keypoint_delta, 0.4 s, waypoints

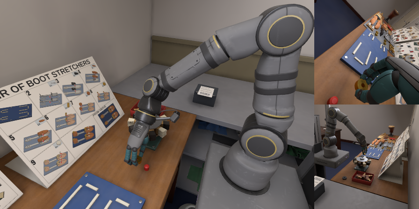R -36 411 345, 0 100 0, -53 0 -85, 19, tips 13 24 104, 20 56 106, 5 56 105. Base. Camera 486, 3 53 85, 100 -6 0

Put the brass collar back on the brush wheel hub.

R515428595495499485503499515t501511498i499493498m499495499 B500500500
